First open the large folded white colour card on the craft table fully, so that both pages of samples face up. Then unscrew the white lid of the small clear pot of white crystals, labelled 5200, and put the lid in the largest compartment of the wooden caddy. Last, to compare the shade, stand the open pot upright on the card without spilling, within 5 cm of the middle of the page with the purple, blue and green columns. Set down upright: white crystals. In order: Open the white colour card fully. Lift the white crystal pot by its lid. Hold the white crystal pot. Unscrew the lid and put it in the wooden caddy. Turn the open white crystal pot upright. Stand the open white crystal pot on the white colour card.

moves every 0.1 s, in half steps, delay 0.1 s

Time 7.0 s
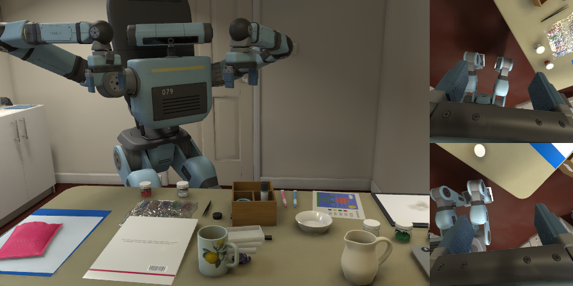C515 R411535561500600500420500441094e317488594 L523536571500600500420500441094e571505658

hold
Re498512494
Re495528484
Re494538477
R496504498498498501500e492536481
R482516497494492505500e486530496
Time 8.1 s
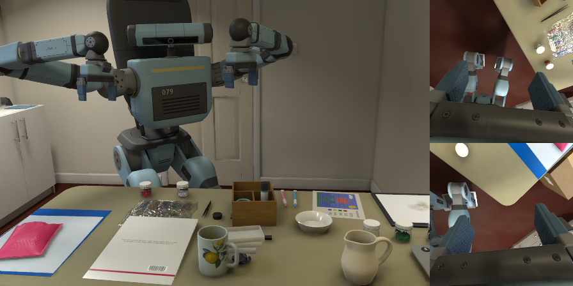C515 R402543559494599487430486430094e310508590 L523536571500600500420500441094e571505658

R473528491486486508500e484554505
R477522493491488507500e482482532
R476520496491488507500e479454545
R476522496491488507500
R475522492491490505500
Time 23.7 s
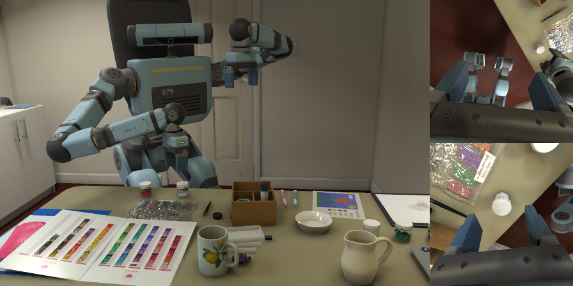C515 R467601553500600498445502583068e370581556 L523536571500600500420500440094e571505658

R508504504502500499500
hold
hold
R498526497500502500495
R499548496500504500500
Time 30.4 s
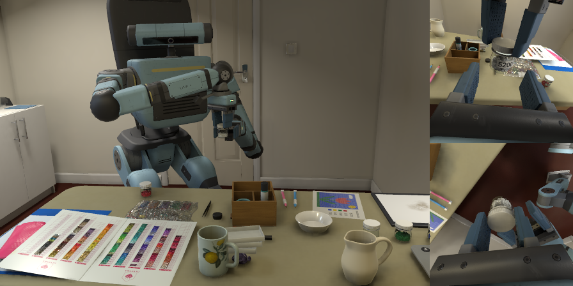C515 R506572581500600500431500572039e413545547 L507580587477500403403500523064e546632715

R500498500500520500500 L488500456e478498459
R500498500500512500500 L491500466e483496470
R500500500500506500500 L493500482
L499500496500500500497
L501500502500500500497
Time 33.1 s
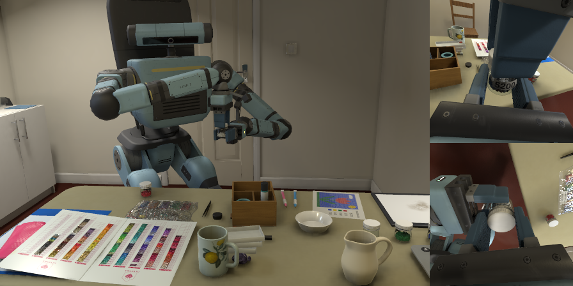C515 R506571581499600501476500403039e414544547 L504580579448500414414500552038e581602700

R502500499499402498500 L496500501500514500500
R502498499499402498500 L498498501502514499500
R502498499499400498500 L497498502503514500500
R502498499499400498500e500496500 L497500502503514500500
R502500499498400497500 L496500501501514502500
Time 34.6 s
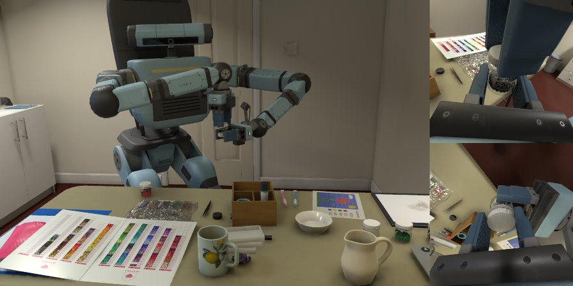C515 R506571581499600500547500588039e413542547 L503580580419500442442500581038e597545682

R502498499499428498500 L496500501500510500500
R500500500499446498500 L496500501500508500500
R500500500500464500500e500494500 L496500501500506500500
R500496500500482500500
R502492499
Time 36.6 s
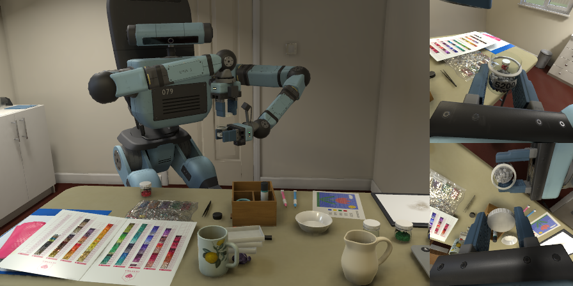C515 R510561569500600500585500553039e414530547 L503580580414500449449500586038e595540678

R516508456499602498500e503500500
R515510455500604500500e507496502
R515510455500604500500e510498503
R516508456500602500500e510500503
R516506456500602500500e512498503
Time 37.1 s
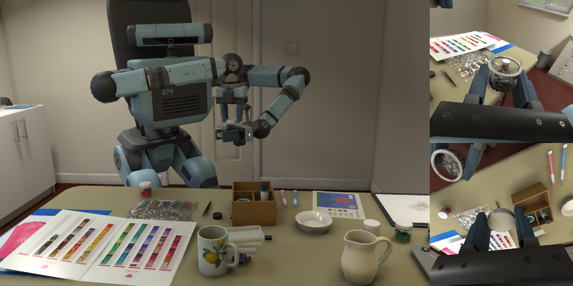C515 R514563557500600500590500457039e415530547 L503580580414500449449500586038e595540678

R516508456500604500500e515500503
R516510456500604500500e515502503
R516510456500602500500e511502504
R515508455499602498500e511500504
R515506455497602500500e517500505
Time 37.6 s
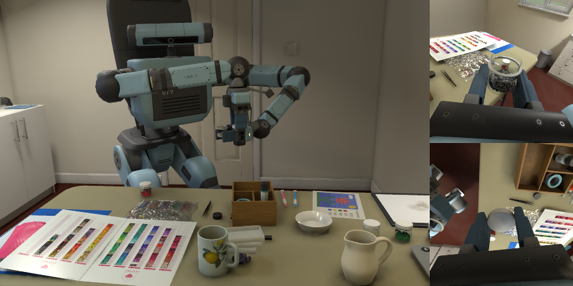C515 R519566544500600501513501401039e419530548 L503581580414500449449500586038e595540678

R516508456500602500500e522502505
R514522460500596500500e519508505
R513538462500590500500e514516504
R514556466500582500500e517526505
R512568470499576498500
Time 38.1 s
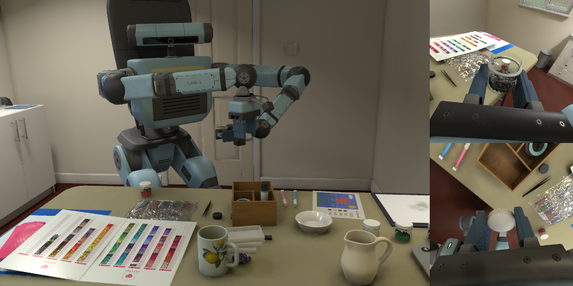C515 R523572533500600501428500430039e424532550 L503580580414500449449500586038e595540678

R509570473499568498500
R508562475500560500500
R508554478500552500500
R508546484500546500500
R504538486499538498500
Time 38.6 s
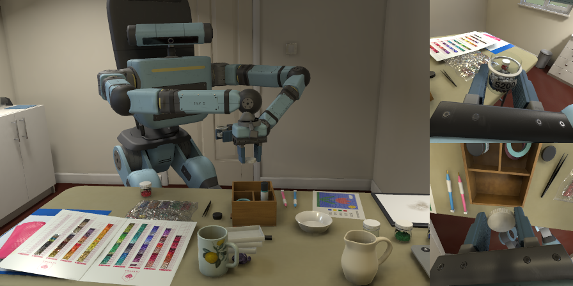C515 R525590526500600501401500483039e428541551 L503580580414500449449500586038e595540678

R503530488499530498500
R503522490500522500500
R503514495500514500500
hold
R499502498500502500500
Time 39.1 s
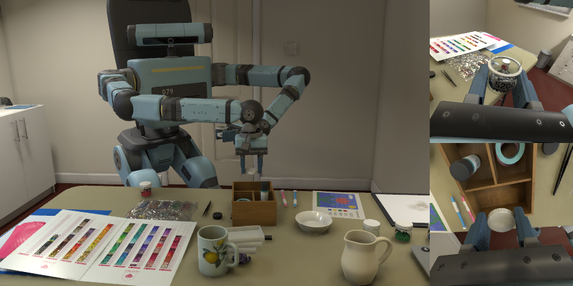C515 R526596523500600500400500506039e430546552 L503580580414500449449500586038e595540678

hold
R500500500
hold
hold
R500500500
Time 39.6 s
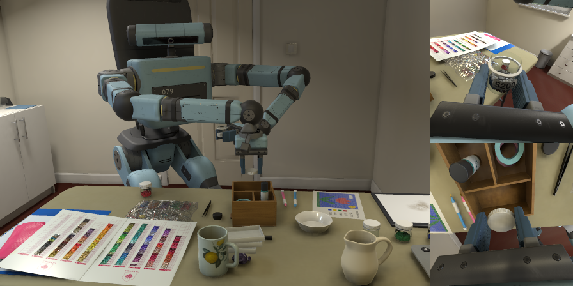C515 R526596523500600500400500506039e430546552 L503580580414500449449500586038e595540678

R502514503
R505538506
R505558506
R504566505
R501564504
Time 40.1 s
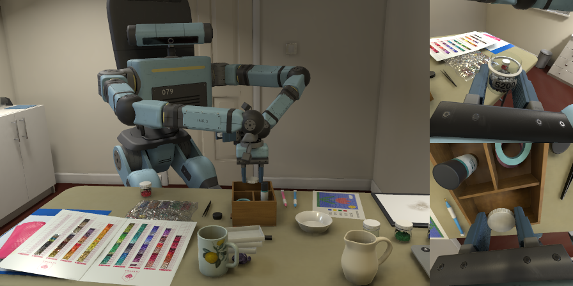C515 R527606524500600500400500506039e431550553 L503580580414500449449500586038e595540678

R500554500
R500544500
R500534500e505510503
R500522500500500500513
hold
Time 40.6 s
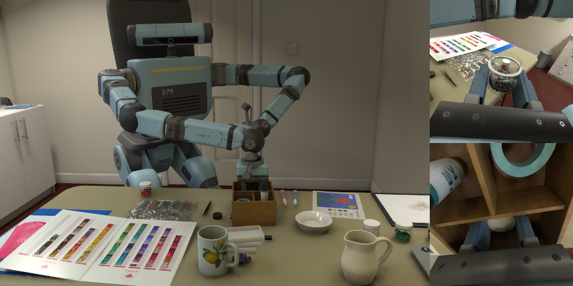C515 R527619525500600500400500506039e433557555 L503580580414500449449500586038e595540678

hold
hold
hold
hold
R498470501
R498438501
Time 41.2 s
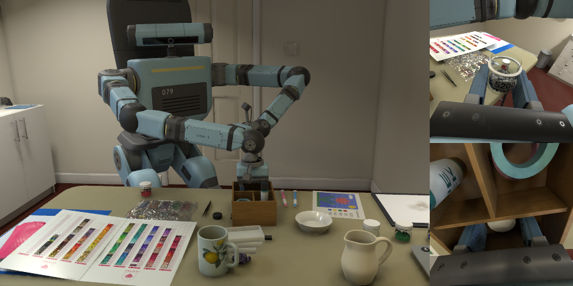C515 R527618525500600501400500506052e433557555 L503580580414500449449500586038e595540678

R498412504
R497400510498500501500e490446487
R492396522497498500500
R484398538496496501500
R478400556493492501500
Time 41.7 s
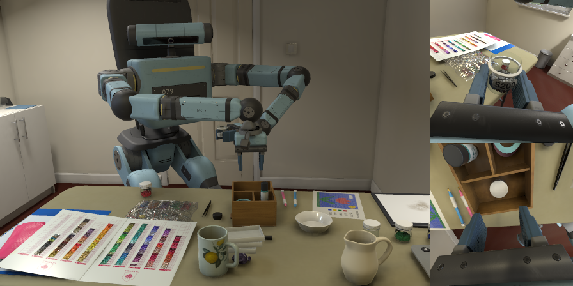C515 R526592528500600498400501505052e429545551 L503580580414500449449500586038e595540678

R472402568490490500500e462450484
R470404575491490502500e466446489 Le501498502
R470406578491490502500e469446494
R468420582490490500500 Le500496500
R466438586490488500503
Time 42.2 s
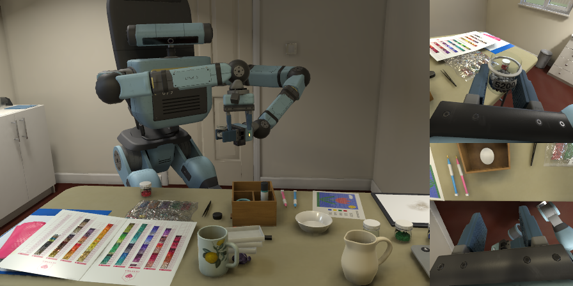C515 R518566548501599489400500496052e419531548 L503581580414500449449500586038e595540678

R463466591489488499500
R462496594489488499500
R468510585490488500500 L502500499
R473516575490488500500
R479516557493490501500
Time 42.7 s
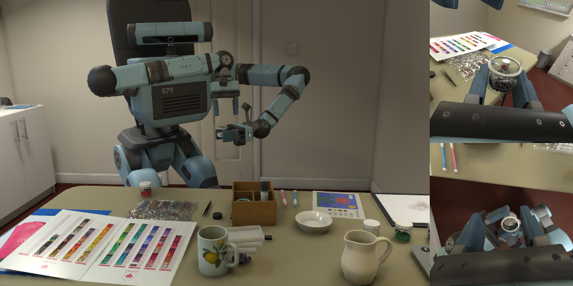C515 R508560572504597478401500484055e414525547 L503580580414500449449500586038e595539678

R486512540497494500500
R493506521
R498502507500500500500
hold
hold
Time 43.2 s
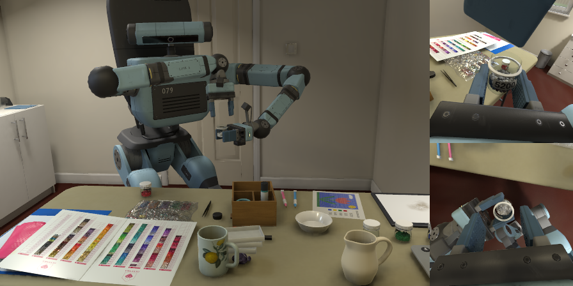C515 R506562580505597475402500481055e414526547 L503580580414500449449500586038e595539678

hold
R500518497
R499536496
R499540496
R500534497
R500528500
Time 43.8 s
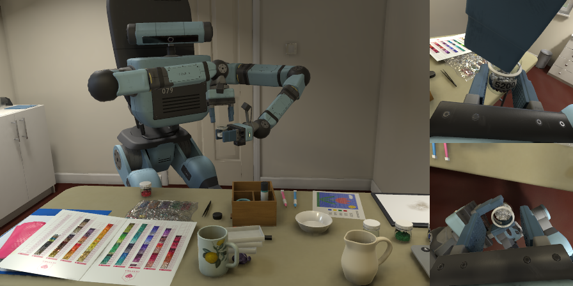C515 R506569579505597475402500481055e413529547 L503580580414500449449500586038e595539678

R500524500
R500514500
hold
hold
R500500500500498500495
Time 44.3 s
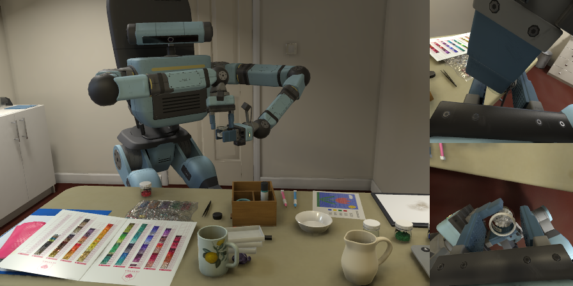C515 R506574579505597475402500481055e413532547 L503580580414500449449500586038e595539678

hold
hold
R500500500500502500495
hold
R500500500500500500495
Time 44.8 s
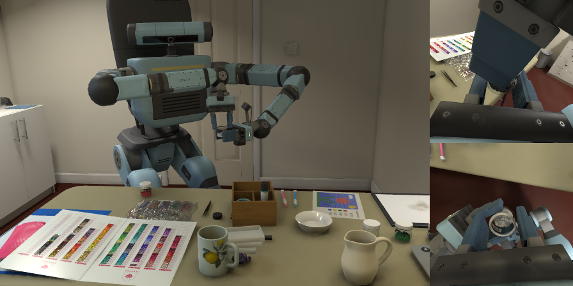C515 R506574579505597475402500481045e413532547 L503580580414500449449500586038e595539678

hold
R500500500500500500495
hold
R500500500500500500495
hold
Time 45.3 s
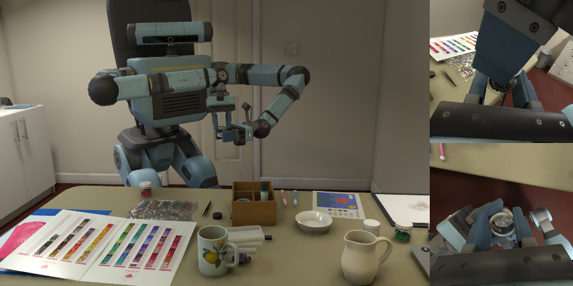C515 R506574579505597475402500480035e413532547 L503580580414500449449500586038e595539678

R500500500500500500495
hold
hold
L500500500500500500526
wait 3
R500488500 L511500507
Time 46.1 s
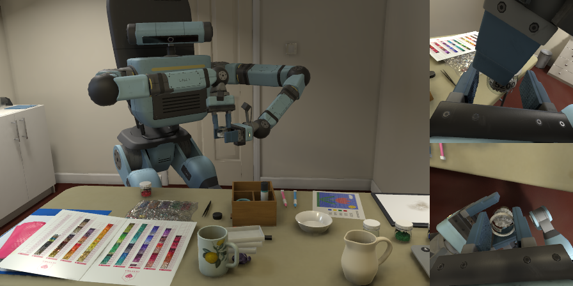C515 R506574579505597475402500480035e413532547 L503580580414500449449500586064e595539678

R500466500 L531500519
R493462485 L548498528500500500506
R480474459500498500500e461484493 L556494535
R467494429e437496489 L560494537500500500516
R456514407502496499500e426508490 L560490537
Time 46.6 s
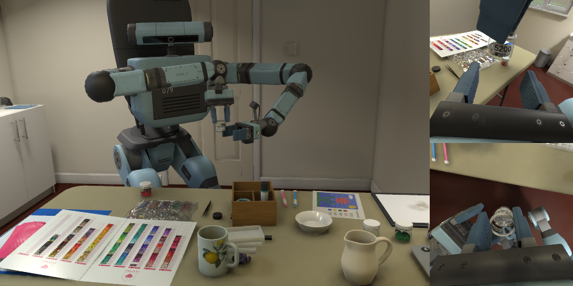C515 R504567575505597475402500480035e409529546 L512580586414500449449500586069e599536686

R452526395503496500500 L559490535500500500509
R451526393503496500500 L555490533
R452524395 L545490528500502500505
R452526395500496500500e434510501 L533494522
R451528393500496500500e438508503 L521496514500500500500
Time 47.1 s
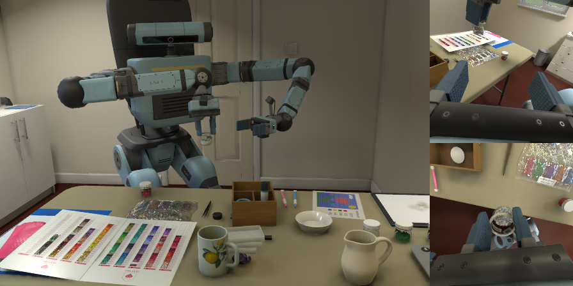C515 R491573547506597477403501477035e388533544 L528577595414500449449500586094e605530699

R451526393502496499500e447514504
R452526395e455514505
R452526395500496500500e465510505
R452526395500496500500e473508504
R451524393502496499500
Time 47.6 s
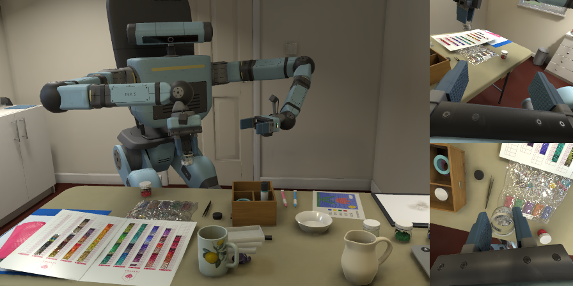C515 R477581517508597479404502472035e375537546 L530577597414500449449500586094e606529701

R452526395
R452530395500498500500
R458536403500496500500
R463542415e513516497
R467550427500500500500e516514498
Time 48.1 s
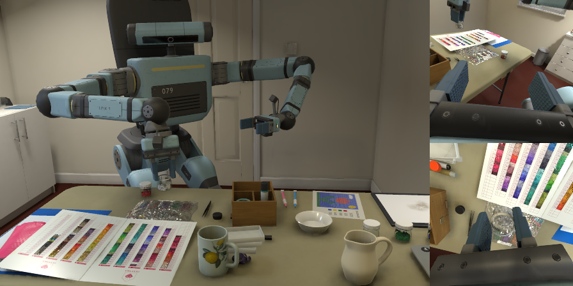C515 R463589488509598481405503469035e372541546 L530577597414500449449500586094e606529701

R473556437500500500500
R478562446
R480564449
R482558458
R488546469
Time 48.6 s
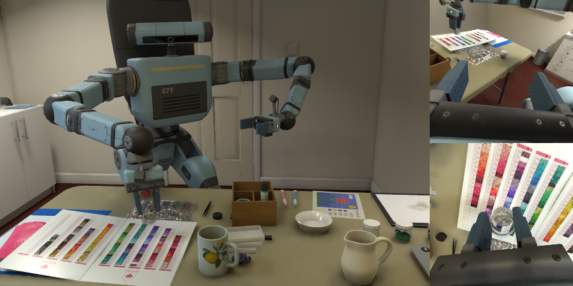C515 R455605470509598481405503469035e377547546 L530577597414500449449500586094e606529701

R494534479
R498526491
R500522497
R499522498
R500516500
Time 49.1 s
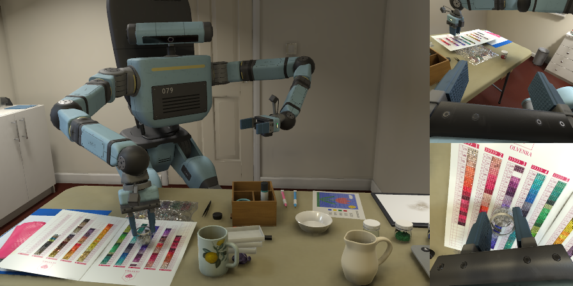C515 R453615465509598481405503469035e382552546 L530577597414500449449500586094e606529701

R501508502
hold
hold
hold
hold
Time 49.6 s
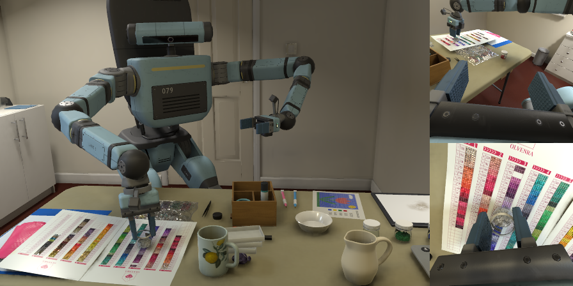C515 R453617465509598481405503469035e382553546 L530577597414500449449500586094e606529701

hold
R500502500500500500528
hold
hold
hold
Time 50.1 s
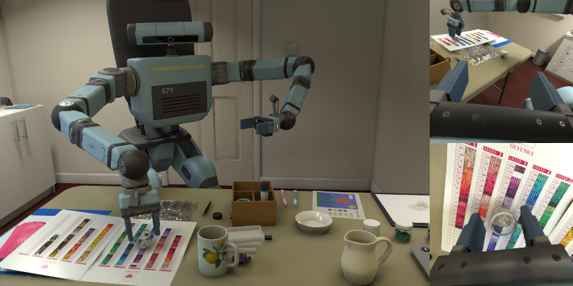C515 R453617465509598481405503469063e382553546 L530577597414500449449500586094e606529701

R500484500e498484497
R500456500
R498432504
R496422514
R487422536500500500511
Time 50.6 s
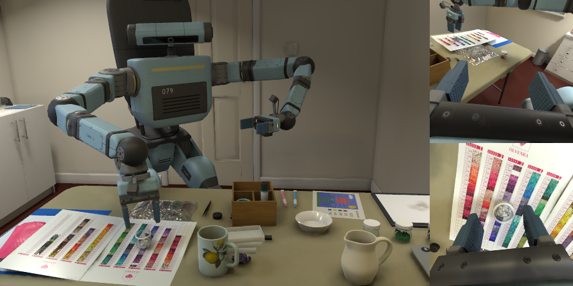C515 R452606466509598481405503469063e380549546 L530577597414500449449500586094e606530701

R477422564
R472422584502500499521e417466515
R470424591e420464518
R471432585503500500507
R475442574
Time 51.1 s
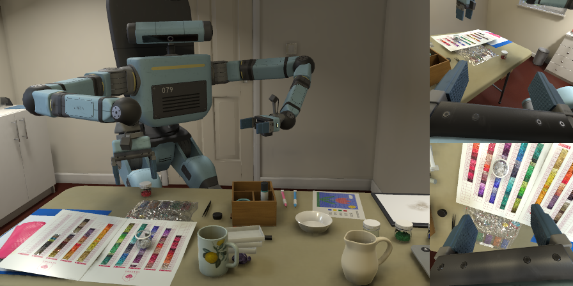C515 R446585486509598481405503469091e360539549 L530577597414500449449500586094e605529701

R481450559500498500504
R485464545
R491480527503500500500
hold
R500500500
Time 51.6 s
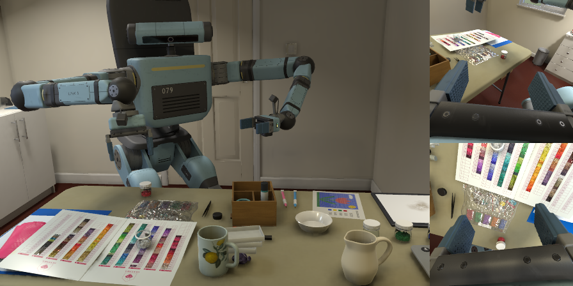C515 R441574498509598481405503469094e349536553 L530577597414500449449500586094e606529701

hold
hold
hold
hold
hold
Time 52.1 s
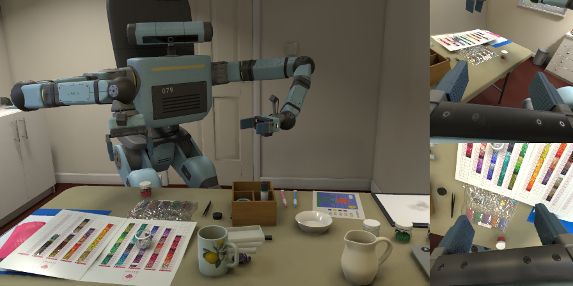C515 R441574498509598482405503469094e349536553 L530577597414500449449500586094e606529701

hold
hold
hold
hold
hold
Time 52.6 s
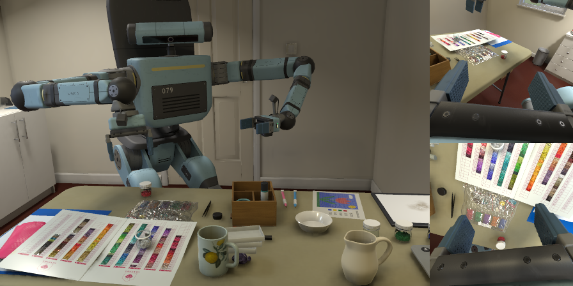C515 R441574498509598482405503469094e349536553 L530577597414500449449500586094e606529701

done
